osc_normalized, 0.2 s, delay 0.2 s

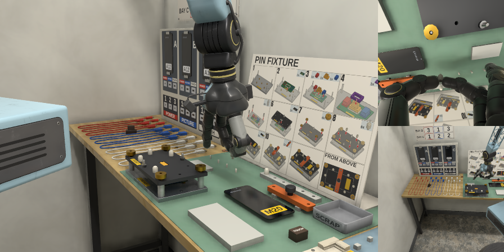R 647 -127 81, 16 -8 -98, 66 75 4, 4, tips 0 -16 158, 30 101 174, 0 12 160, -30 97 175. Base. Camera -136 -481 350, 83 51 -23, 52 -85 0

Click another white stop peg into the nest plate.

[-0.140, 0.193, -0.001, -0.001, -0.002, -0.325, 1.00, 0.000, 0.000, 0.000, 0.000, -0.015, 0.007, 0.000, 0.000, 0.000, 0.000, 0.000, 0.000, 0.000, 0.000, 0.000]
